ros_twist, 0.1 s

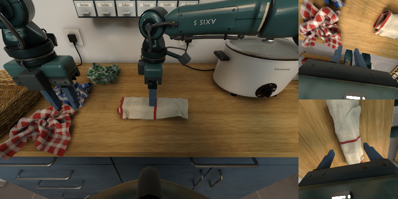R 454 -12 984, 1 0 -100, -100 5 -1, 90. L 349 216 1031, 0 0 -100, 1 -100 0, 36. Base. Head 0 42. Camera 113 0 1259, 74 0 -67, 0 -100 0

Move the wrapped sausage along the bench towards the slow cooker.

right_twist: {linear: {x: 0.000, y: 0.000, z: 0.000}, angular: {x: 0.00, y: 0.00, z: 0.00}}
right_gripper: {position: 0.090}
left_twist: {linear: {x: -0.002, y: 0.001, z: 0.005}, angular: {x: 0.00, y: 0.00, z: 0.00}}
left_gripper: {position: 0.036}
cmd_vel: {linear: {x: 0.000, y: 0.000}, angular: {z: 0.00}}
head: {pan: 0.00, tilt: 0.00}
